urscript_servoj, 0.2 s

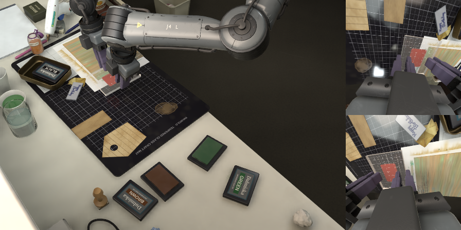R joints 61 34 -91 94 -61 -17 143, 430 -100 77, 0 24 -97, -2 -97 -24, 15. L joints 50 17 -75 82 -72 -29 140, 431 -7 76, 0 -24 -97, -1 -97 24, 15. Torso joints 648. Base. Camera 821 727 884, -40 -51 -76, -77 64 -2
servoj([1.0665, 0.5889, -1.5929, 1.6321, -1.0675, -0.2902, 2.4949]) # right
rq_move(215) # right
servoj([0.8807, 0.2992, -1.3042, 1.4293, -1.2592, -0.5058, 2.4476]) # left
rq_move(215) # left
set_torso([0.648])
set_base([0.000, 0.000, 0.0000])

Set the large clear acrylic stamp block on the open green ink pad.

servoj([1.0636, 0.5826, -1.5883, 1.6317, -1.0557, -0.2841, 2.4927]) # right
rq_move(220) # right
servoj([0.8785, 0.3016, -1.3002, 1.4352, -1.2503, -0.4998, 2.4432]) # left
rq_move(222) # left
set_base([-0.004, 0.021, -0.0003])
